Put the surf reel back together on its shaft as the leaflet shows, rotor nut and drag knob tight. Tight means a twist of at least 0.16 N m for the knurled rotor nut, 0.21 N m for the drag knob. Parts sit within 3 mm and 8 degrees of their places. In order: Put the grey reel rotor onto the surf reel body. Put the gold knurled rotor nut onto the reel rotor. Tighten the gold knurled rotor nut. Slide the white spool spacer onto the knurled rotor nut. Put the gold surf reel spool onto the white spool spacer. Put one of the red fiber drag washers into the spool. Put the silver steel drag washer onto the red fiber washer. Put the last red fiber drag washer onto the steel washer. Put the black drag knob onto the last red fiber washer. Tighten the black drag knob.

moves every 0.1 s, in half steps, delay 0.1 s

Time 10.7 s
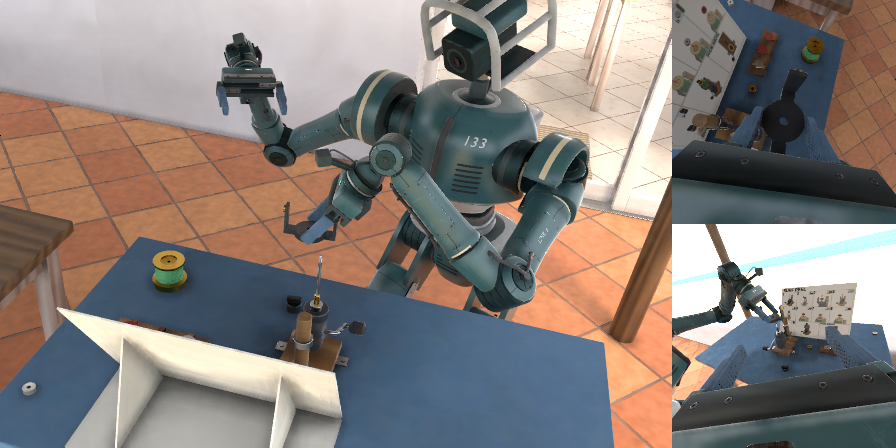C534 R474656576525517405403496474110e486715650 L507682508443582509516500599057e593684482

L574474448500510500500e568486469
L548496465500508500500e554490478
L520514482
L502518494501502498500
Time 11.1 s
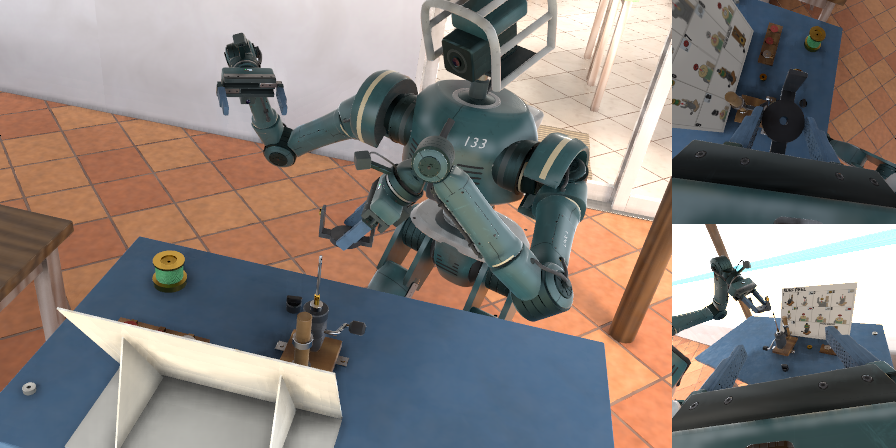C534 R475656576525517405403496474110e486715650 L521677498444582513522500597057e606682476

hold
hold
hold
L485500494
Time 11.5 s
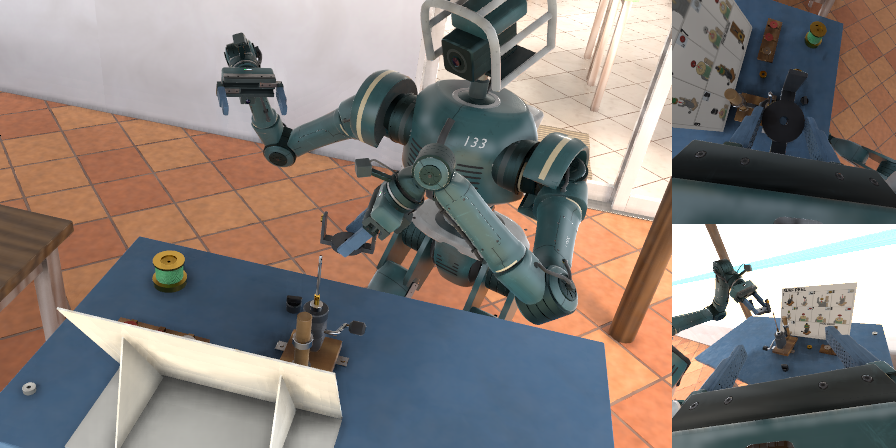C534 R474656576525517405403496474110e486715650 L522679497444582514523500597057e608683476

L470500488500502500500
L455500482500504500500
L450502480499504502500
L462512487
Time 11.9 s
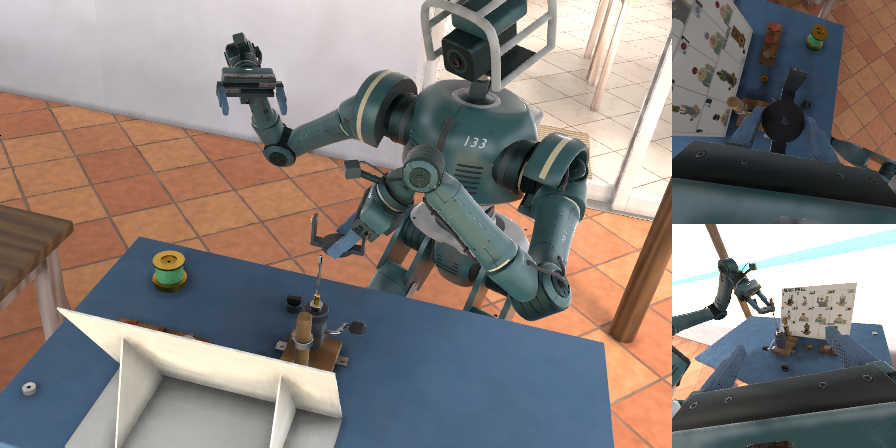C534 R474656576525517405403496474110e486715650 L516679495445582514525500597057e604682477

L481526493
L494538498
L501548498
L500566500
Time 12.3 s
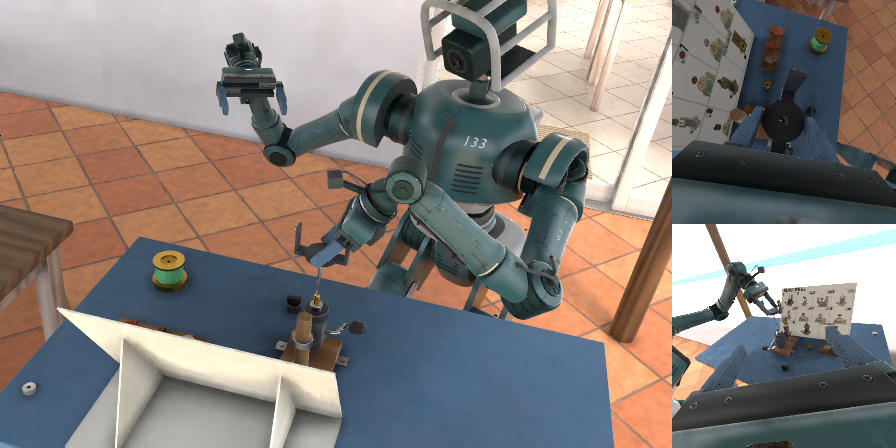C534 R474656576525517405403496474110e486715650 L511684493444582515526500597057e602684478

L500578500
L501570498
L501550498
L500524500
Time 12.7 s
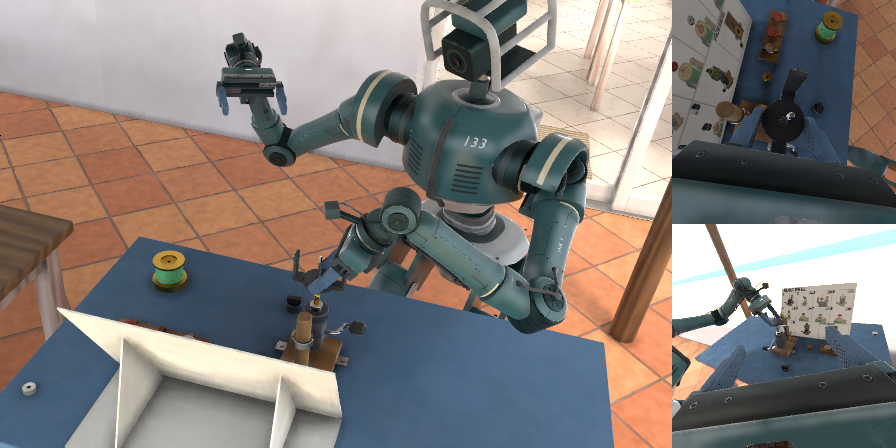C534 R474656576525517405403496474110e486715650 L511699493444582515526500597057e606692479

hold
L500500500
hold
hold
L499504502
